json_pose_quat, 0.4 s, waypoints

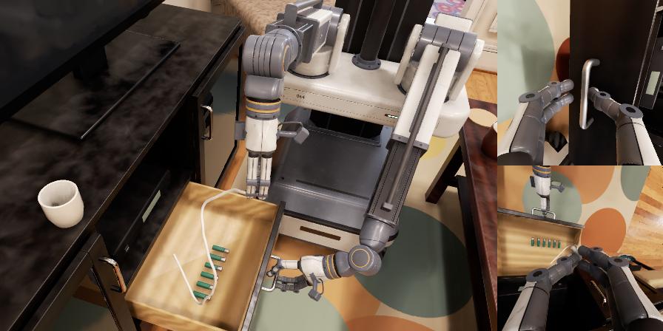R 627 -173 428, 34 10 -94, 90 25 35, 0, tips 0 -10 146, 12 5 147, -12 4 146. L 569 -103 38, 12 -80 -59, -1 -60 80, 19, tips 0 19 146, 12 -17 147, -12 -17 147. Camera 1089 -86 960, -69 -16 -71, -28 96 6
{"right": {"position": [0.627, -0.173, 0.428], "rotation": [0.107, 0.594, 0.785, 0.143], "gripper": 0.000, "thumb": [0.000, -0.010, 0.146], "index": [0.012, 0.005, 0.147], "middle": [-0.012, 0.004, 0.146]}, "left": {"position": [0.569, -0.103, 0.038], "rotation": [0.449, 0.891, 0.025, 0.056], "gripper": 0.019, "thumb": [0.000, 0.019, 0.146], "index": [0.012, -0.017, 0.147], "middle": [-0.012, -0.017, 0.147]}}

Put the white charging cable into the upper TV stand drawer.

{"right": {"position": [0.619, -0.173, 0.362], "rotation": [0.103, 0.594, 0.785, 0.139], "thumb": [0.000, 0.020, 0.128], "index": [0.012, -0.018, 0.134], "middle": [-0.012, -0.017, 0.134]}, "left": {"gripper": 0.020}}
